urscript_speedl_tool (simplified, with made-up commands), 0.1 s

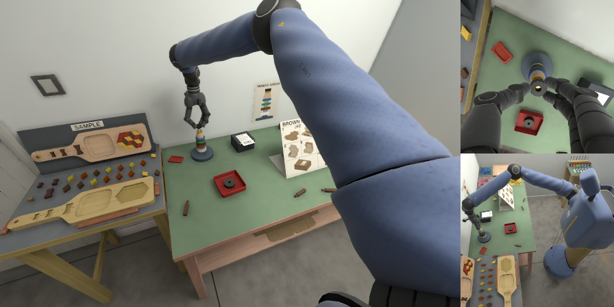R -175 482 845, 0 100 0, 77 -1 64, 23, tips 0 -24 176, 15 22 178, -15 22 178. Base. Head -17 39. Camera 700, 0 63 77, 100 0 0

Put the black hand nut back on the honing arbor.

speedl(in_tool([0.002, -0.002, 0.020, 0.00, 0.00, 0.00]), a=5)
rq_move(241)
set_thumb([0.000, 0.000, 0.000])
set_index([0.000, 0.000, 0.000])
set_middle([0.000, 0.000, 0.000])
set_base([0.000, 0.000, 0.00])
set_head([0.00, 0.00])
